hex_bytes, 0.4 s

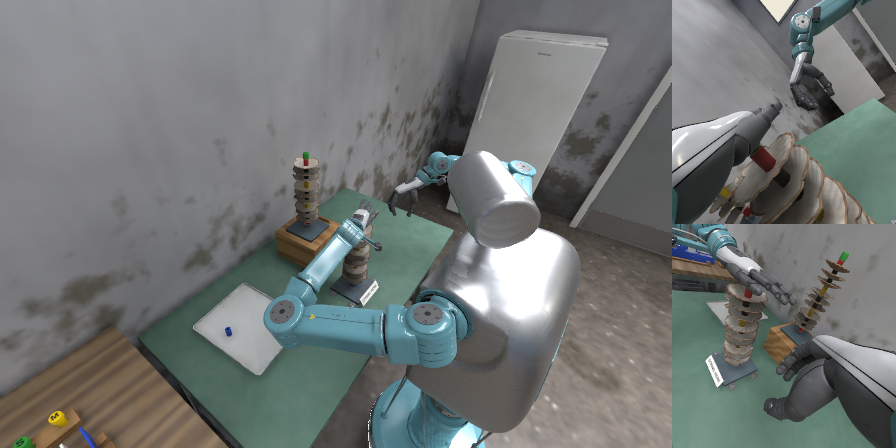R 272 663 937, -4 95 -30, -99 0 14, 37, tips 15 21 124, 24 73 125, 6 73 125. L 115 661 819, 14 88 45, -19 47 -86, 29, tips 56 -104 74, 26 -143 97, 4 -153 102. Base. Camera 930, 2 61 79, 100 -4 0

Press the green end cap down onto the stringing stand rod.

8778587D18008008009AE80080080080080080080080080080D7AA761800800800B12800800800800800800800800800800800800
